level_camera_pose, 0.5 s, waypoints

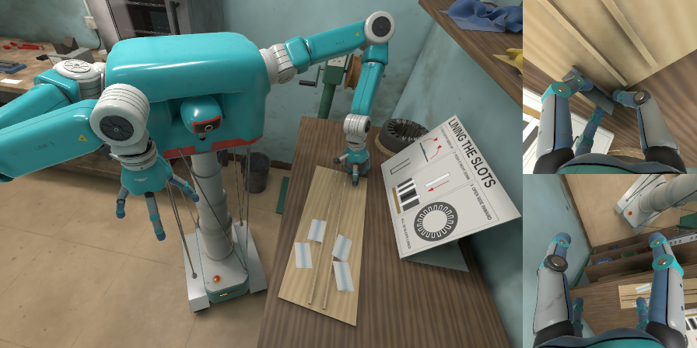R -196 421 322, 0 100 0, 95 0 31, 126, tips 0 -73 123, 72 0 123, 0 72 123, -72 0 123. L 386 678 696, 25 96 -7, -92 26 30, 17, tips 0 15 123, 39 0 122, 0 -16 123, -98 0 106. Base. Camera 1605, 2 71 71, 100 -3 0
R451605330500600500595500531126t500500500i500500500m500500500r500500500 L597670424525596493408526530017t500500500i500500500m500500500r500500500 B500500500

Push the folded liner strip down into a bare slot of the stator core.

L596670422524597490408526529017
